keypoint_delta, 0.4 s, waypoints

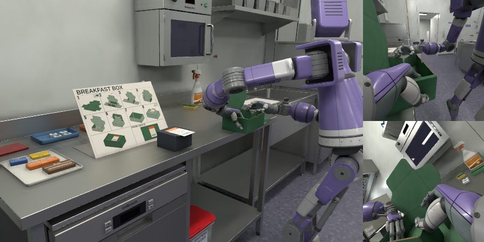R 430 357 1626, -67 17 -72, -74 -28 62, 34, tips 21 28 123, 21 75 125, 5 78 125, -9 86 121. L 327 411 1446, 52 81 -25, -62 16 -76, 5, tips 14 -35 124, 22 -56 126, 4 -54 126, -12 -52 122. Base. Camera 1344, 0 26 97, 100 -1 0

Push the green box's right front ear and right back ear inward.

R506509494506503492486497513t492485501i500502501m499499501r497491501 L499502499502497498497499490t501487496i499507497m500506497r500505498 B500500500
